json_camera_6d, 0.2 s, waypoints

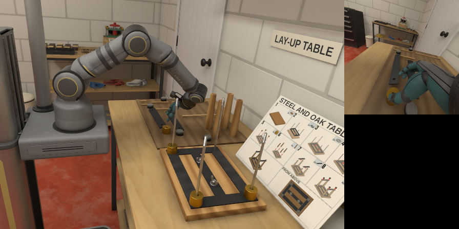R -15 8 1173, -57 74 34, 3 -40 92, 51, tips 13 8 105, 20 71 105, 5 72 105. Base. Camera 571, 9 -91 -40
{"arm": {"position": [-0.015, 0.008, 1.173], "rotation": [-0.818, -0.535, -0.211, 0.025, -0.400, 0.916], "gripper": 0.051, "thumb": [0.013, 0.008, 0.105], "index": [0.020, 0.071, 0.105], "middle": [0.005, 0.072, 0.105]}, "base": [0.000, 0.000, 0.000]}

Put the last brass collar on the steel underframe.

{"arm": {"position": [-0.019, 0.034, 1.183], "rotation": [-0.820, -0.516, -0.249, -0.022, -0.406, 0.914], "gripper": 0.051, "thumb": [0.013, 0.008, 0.105], "index": [0.019, 0.070, 0.105], "middle": [0.005, 0.071, 0.105]}, "base": [0.000, 0.000, 0.000]}
